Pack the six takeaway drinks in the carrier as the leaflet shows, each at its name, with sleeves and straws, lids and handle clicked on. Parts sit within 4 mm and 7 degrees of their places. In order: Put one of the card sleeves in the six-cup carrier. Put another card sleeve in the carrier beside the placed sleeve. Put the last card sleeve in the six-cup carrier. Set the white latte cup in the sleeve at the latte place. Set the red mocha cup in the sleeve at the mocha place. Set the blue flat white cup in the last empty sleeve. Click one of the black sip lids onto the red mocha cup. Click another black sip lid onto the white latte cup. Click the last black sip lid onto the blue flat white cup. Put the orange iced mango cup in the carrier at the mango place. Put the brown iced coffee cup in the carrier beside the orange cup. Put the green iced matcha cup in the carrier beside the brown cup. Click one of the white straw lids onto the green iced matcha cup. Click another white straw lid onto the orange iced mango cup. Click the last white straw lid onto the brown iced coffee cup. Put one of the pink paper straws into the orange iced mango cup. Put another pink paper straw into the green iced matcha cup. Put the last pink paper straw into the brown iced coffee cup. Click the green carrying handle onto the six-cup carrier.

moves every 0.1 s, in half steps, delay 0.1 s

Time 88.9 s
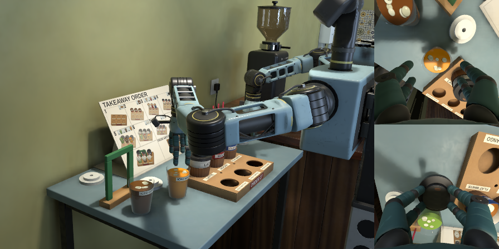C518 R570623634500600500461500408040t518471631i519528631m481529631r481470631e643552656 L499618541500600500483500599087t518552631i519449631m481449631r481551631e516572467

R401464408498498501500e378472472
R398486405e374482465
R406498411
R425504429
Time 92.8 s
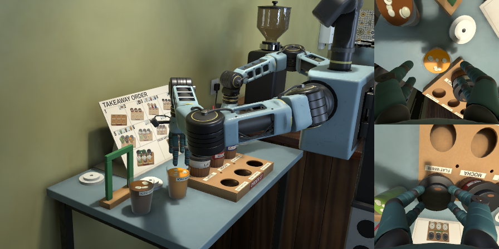C518 R546623612501600500458500409042t519471631i519528631m481529631r481470631e611549647 L499618541500600500483500599087t518552631i519449631m481449631r481551631e516572467

hold
hold
Rt500503500i500495499m500494499r500506499 L503518500
R503500500t500501500i500498500m500498500r500502500 L503540500
Rt500499500i500501500m500501500r500499500 L503560500
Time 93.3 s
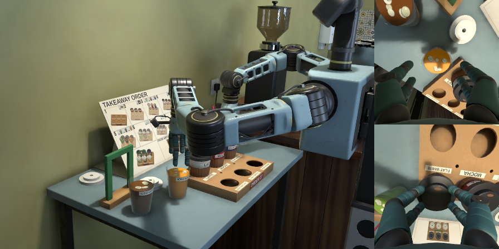C518 R546623612501600500458500409042t519471631i519528631m481530631r481469631e611549647 L499619541500600500483500599087t518552631i519449631m481449631r481551631e516573467

R502496499t500497500i500503500m500503500r500497500 L503566500
R502484499t500495500i500505500m500505500r500495500 L502560499
R503470500500498500500t500482500i500518500m500517500r500483500 L503546497
R504466512499492498500t500480500i500521500m500520500r500481500 L502528499
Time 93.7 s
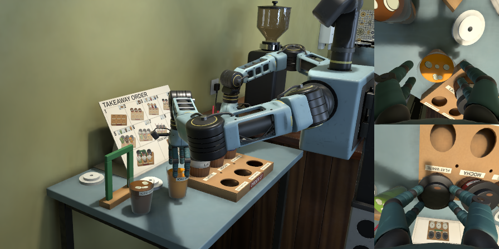C518 R546622612501600500458500409050t519466631i519532631m481533631r481466631e611549647 L499629541501600500483500599087t518552631i519449631m481449631r481551631e517576467

R507468528499484498500t500485500i500517500m500516500r500485500
R509478559500470500500
R512486588500454500500
R515494614500442500500
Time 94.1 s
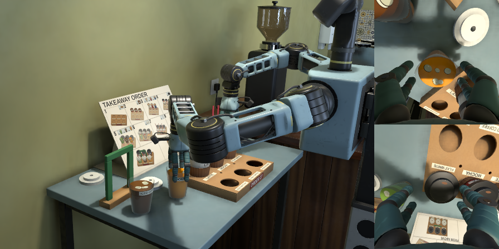C518 R546617617501600500468500405086t519449631i519551631m481551631r481449631e614548648 L499632541501600500483500599087t518552631i519449631m481449631r481551631e517577467

R517500630500434500500
R518502631500432500500
R518504624501434502500
R514502601503446500500
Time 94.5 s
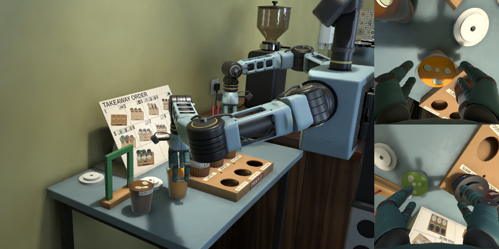C518 R548617637501600499503499400087t519448631i519551631m481551631r481448631e622550652 L499632541500600500483500599087t518552631i519449631m481449631r481551631e517577467

R512502575503460500500
R508500545502476499500
hold
R502500506
